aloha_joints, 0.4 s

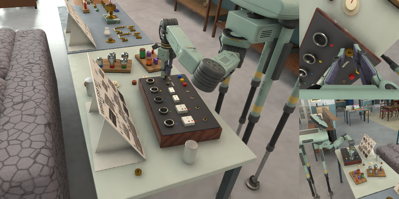R joints -44 98 71 137 71 97 -38, 506 -135 102, 1 1 -100, -85 -53 -1, 22. Torso joints 615. Base. Camera 966 831 727, -29 -75 -60, -94 34 3
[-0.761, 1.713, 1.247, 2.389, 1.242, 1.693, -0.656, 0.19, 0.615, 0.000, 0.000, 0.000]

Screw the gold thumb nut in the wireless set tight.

[-0.758, 1.702, 1.245, 2.391, 1.245, 1.701, 0.273, 0.09, 0.616, 0.000, 0.000, 0.000]
